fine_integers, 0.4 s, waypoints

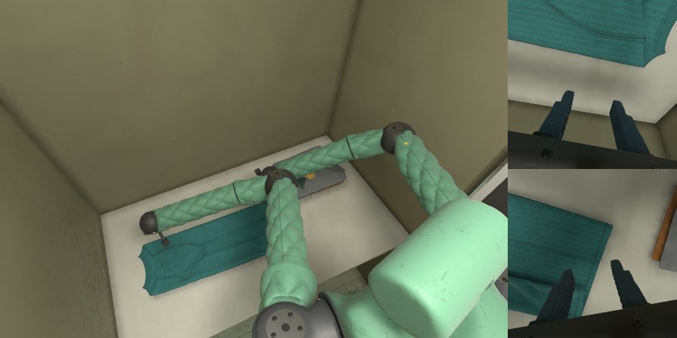R 762 98 168, 15 1 -99, 61 -79 8, 46. L 701 595 206, 40 5 -91, -13 99 0, 46. Base. Camera 3 315 1404, 60 -12 -79, -23 -97 -2
76156,9794,16766,29288,10051,2231,4603,70120,59493,20550,-1711,27209,380,4627,0,0,0

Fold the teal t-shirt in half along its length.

77774,9123,11207,31263,2760,2095,4603,70125,59520,20538,-1712,27213,374,4627,-4,3,1
